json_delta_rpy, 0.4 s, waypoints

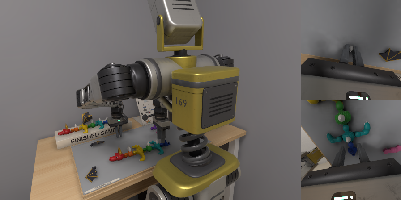R 289 -79 59, 0 1 -100, 99 -13 0, 35. L 527 75 26, 0 0 -100, 0 100 0, 11. Base. Camera -405 377 516, 83 -48 -27, -51 -86 -4

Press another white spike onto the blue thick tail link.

{"right": {"position": {"x": 29.3, "y": -29.0, "z": 30.0}, "rotation": {"roll": -0.2, "pitch": 0.3, "yaw": -29.4}, "grip": 0.39}, "left": {"position": {"x": 0.3, "y": 0.0, "z": -0.9}, "rotation": {"roll": -0.1, "pitch": 0.3, "yaw": -0.3}, "grip": 0.00}, "base": {"forward": 0.1, "left": 0.1, "turn_left": 0.0}}
